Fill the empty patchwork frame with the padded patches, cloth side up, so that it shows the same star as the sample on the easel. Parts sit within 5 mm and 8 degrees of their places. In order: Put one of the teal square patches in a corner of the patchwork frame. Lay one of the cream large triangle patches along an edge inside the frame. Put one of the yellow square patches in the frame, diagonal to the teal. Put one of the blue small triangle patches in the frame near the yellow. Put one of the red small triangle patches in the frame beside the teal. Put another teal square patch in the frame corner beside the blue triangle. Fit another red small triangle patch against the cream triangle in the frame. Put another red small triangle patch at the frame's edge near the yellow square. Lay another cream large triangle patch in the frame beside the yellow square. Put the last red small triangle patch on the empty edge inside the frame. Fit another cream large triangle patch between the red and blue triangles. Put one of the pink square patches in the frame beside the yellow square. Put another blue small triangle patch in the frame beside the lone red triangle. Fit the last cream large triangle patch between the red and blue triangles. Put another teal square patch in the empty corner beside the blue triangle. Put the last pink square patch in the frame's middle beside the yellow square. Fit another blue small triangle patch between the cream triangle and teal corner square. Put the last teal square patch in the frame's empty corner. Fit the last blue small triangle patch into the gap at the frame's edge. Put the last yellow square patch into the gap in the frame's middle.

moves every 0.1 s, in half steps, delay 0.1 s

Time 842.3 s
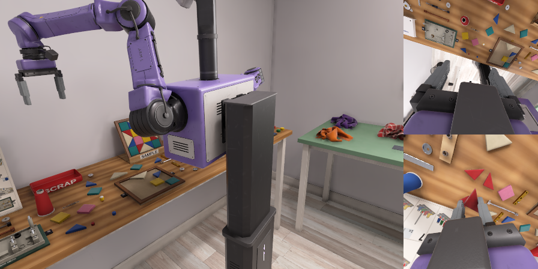C519 R487617586501600501486501401033e567538579 L371535449500600500561500579094e455478443

R466500422499404502500
R467500424500406500500
R469500425498406499500
R471500426498406499500
R470500428498406499500
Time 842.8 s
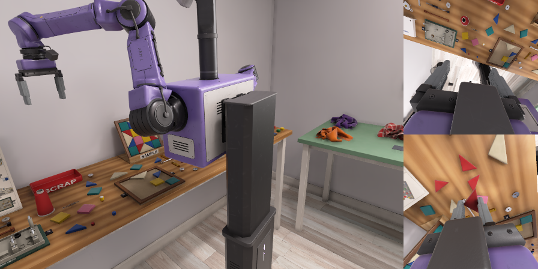C519 R480617570500600501549501413033e559535581 L371535449500600500561500579094e455477443

R470500428500406500500
R470500428500406500500
R470500428500404500500
R470500428498404499500
R470500428498406499500
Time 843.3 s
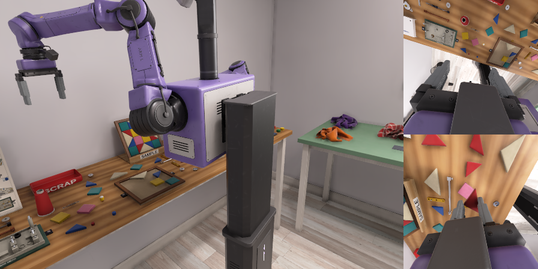C519 R474617556500600501591500459033e547529583 L371535449500600500561500579094e455477443

R470500428498406499500
R469500425497406501500
R469500425497406501500
R468500423497406501500
R468500423500406500500
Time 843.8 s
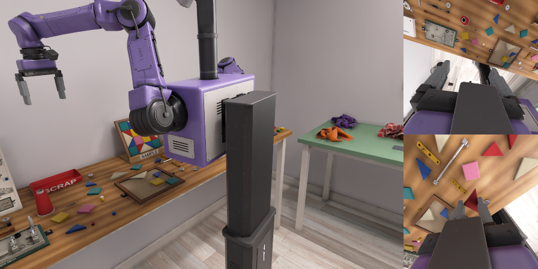C519 R468617542500600500598500522033e532525582 L371535449500600500561500579094e455477443

R466500422500406500500
R466502419500406500500e414490471
R463506415498406499500e411498467
R463516411498404499500
R459534405498406499500
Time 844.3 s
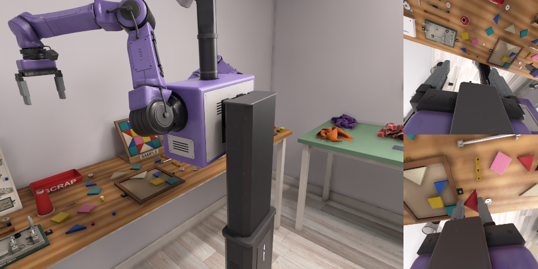C519 R462617527500600501565499576033e515522577 L371535449500600500561500579094e455478443

R459554402499408502500
R460564403499420502500
R465566412499434502500
R471554431499456502500
R478542450
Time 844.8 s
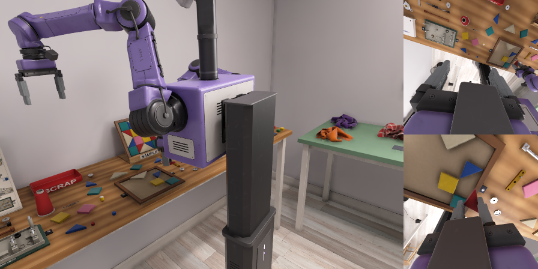C519 R454627509501600501512499599033e494526566 L371535449500600500561500579094e455478443

R488524471
R495514484
hold
hold
hold
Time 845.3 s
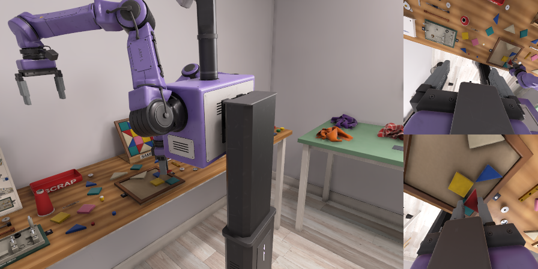C519 R451632502500600500502500600033e487530561 L371535449500600500561500579094e455478443

hold
R500516500
R502532501498500499500
R502540501
R500536500
R500528500
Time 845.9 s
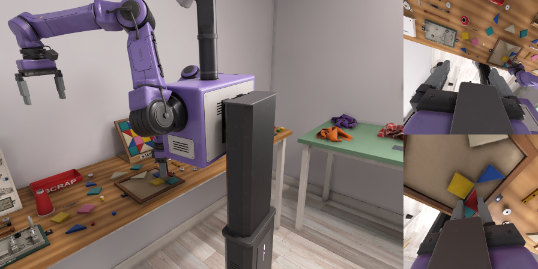C519 R451636502500600500502500600033e486533561 L371535449500600500561500579094e455478443

R500522500
hold
R500510500
hold
hold
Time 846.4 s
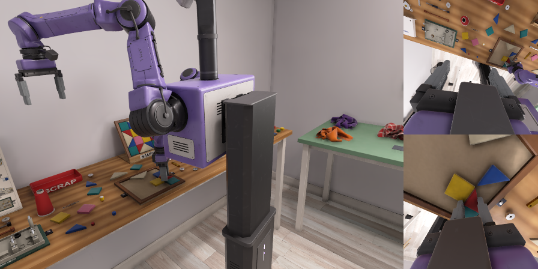C519 R451640502500600500502500600033e485535560 L371535449500600500561500579094e455478443

hold
hold
hold
R502498501500500500510
R502498501500500500504
hold
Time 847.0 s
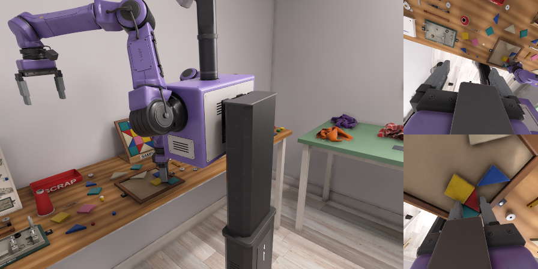C519 R451640502500600500502500600043e485536560 L371535449500600500561500579094e455478443

R500500500
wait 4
R500490500
R501476503
R499454515
R499436536502502501526
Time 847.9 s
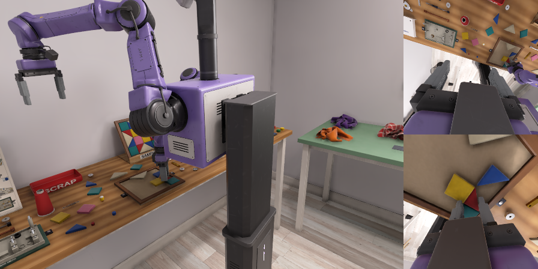C519 R451639502500600500502500600037e486535561 L371535449500600500561500579094e455478443

R496424568502510501500
R493420596501518498500
R492420615501528498500
R491424626500534500500
R491438635500540500500
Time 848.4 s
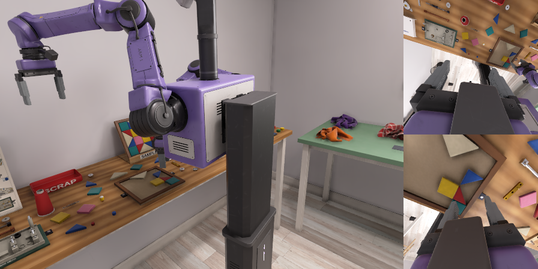C519 R450627512500600500508500600063e497525568 L371535449500600500561500579094e455478443

R491454639500544500500
R490474646501548498500
R489488647501552498500
R487496651500554500500
R489498652500556500500
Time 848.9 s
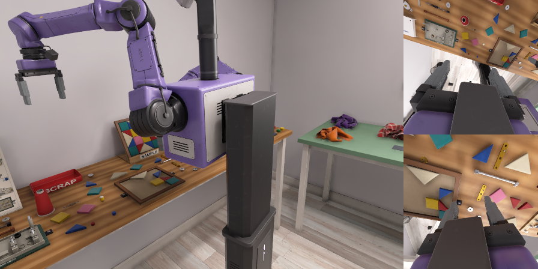C519 R448617542500600500538500592063e513522576 L371535449500600500561500579094e455478443

R490498653502558501500
R490500653503556499500
R489500652503556499500
R489500652502554501500
R490500650500550500500
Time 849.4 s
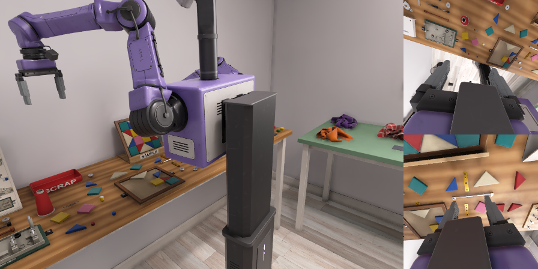C519 R446616572500600500570500572063e521525580 L371535449500600500561500579094e455478443

R490500650502546501500
R490506648502542501500
R490518641502536501500
R491542613502526501500
R492562579
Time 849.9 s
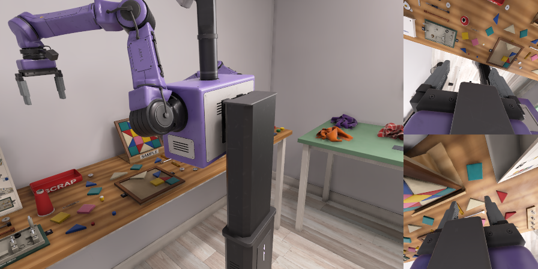C519 R444617601500600500589500546063e519530580 L371535449500600500561500579094e455478443

R496568547
R496558525
R499538511
hold
R500508500
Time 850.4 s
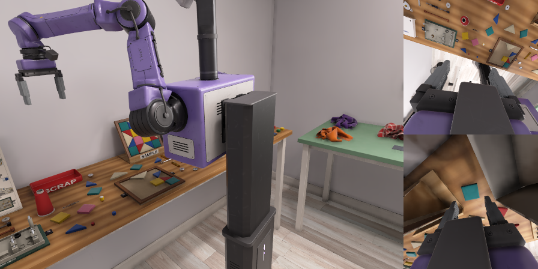C519 R443628612500600500591500541063e513539580 L371535449500600500561500579094e455478443

hold
hold
hold
R500532500500496500500
R500560500498494499500
R501576498498494499500
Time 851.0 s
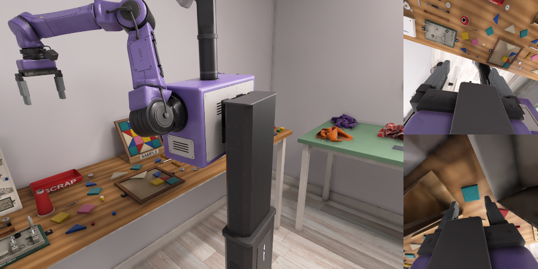C519 R443630612500600500591500541063e512540580 L371535449500600500561500579094e455478443

R500572500
R500554500
R500534500
R501518498
hold
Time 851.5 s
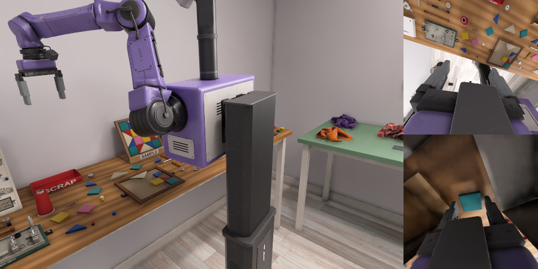C519 R443642612501600499590500543063e509548578 L371535449500600500561500579094e455478443

hold
R500500500500500500481
R500500500
hold
R500500500500500500492
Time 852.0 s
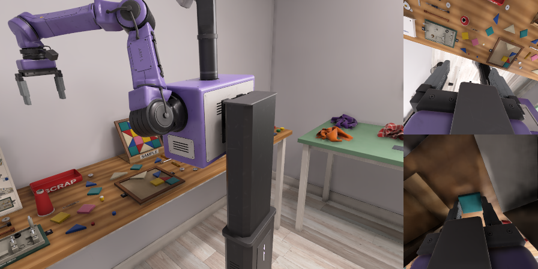C519 R443643612500600500590500543048e509549578 L371535449500600500561500579094e455478443

hold
hold
R500486500
R501470498502500501500
R501444494
R499422488
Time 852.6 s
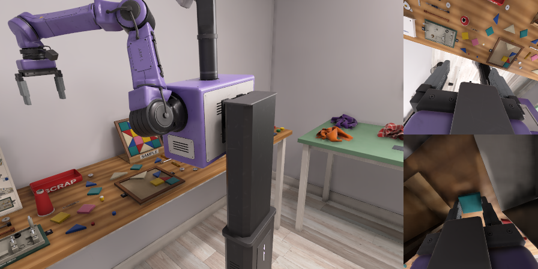C519 R443642612500600500590500543048e509548578 L371535449500600500561500579094e455478443

R499398479
R497384467500498500500
R495392441500496500500
R492414410498492499500
R488446384498488499500
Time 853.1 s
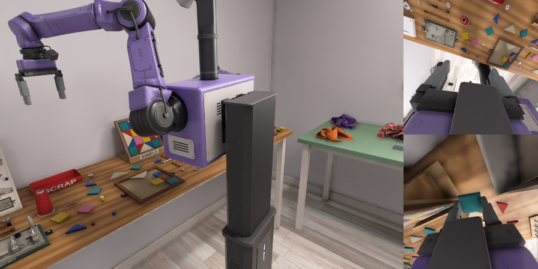C519 R442622606499600501590500544048e515535580 L371535449500600500561500579094e455478443

R488472367498486499500
R486490358498484499500
R485498355498482499500
R486500353500482500500
R486500353500482500500
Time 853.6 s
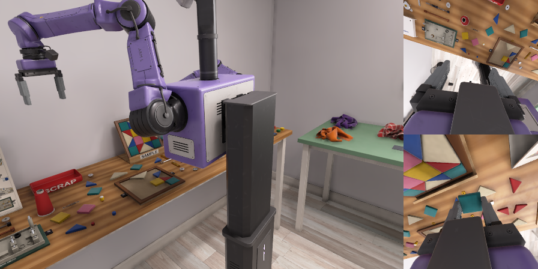C519 R440617580500600500585500553048e517528579 L371535449500600500561500579094e455478443

R486500353500482500500
R485502355500480500500
R487510356498482499500
R488520358498482499500
R488540367498484499500
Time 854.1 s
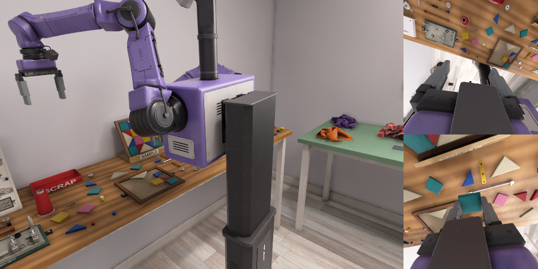C519 R437617551500600501578499563048e509525575 L371535449500600500561500579094e455478443

R488558376500486500500
R489566391499490502500
R492562408499492502500
R493548431
R496536451
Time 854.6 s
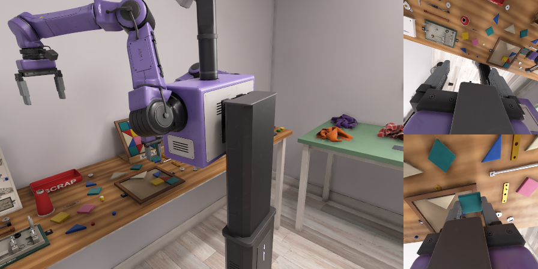C519 R434628529500600501572499569048e496530569 L371535449500600500561500579094e455478443

R498522470
R499512484
hold
hold
hold
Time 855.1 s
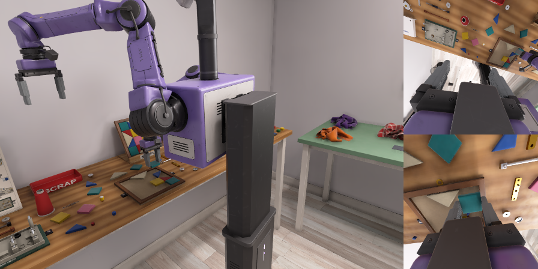C519 R434632524500600500572500570048e492533566 L371535449500600500561500579094e455478443

R500518500
R499534497498500499500
R499542497
R498538499
R500530500
R500522500
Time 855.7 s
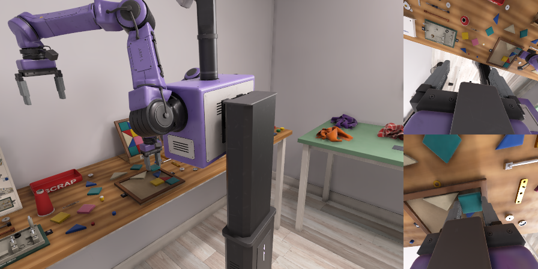C519 R434637524500600500572500570048e490536565 L371535449500600500561500579094e455478443

R502514501
R500510500
hold
hold
hold
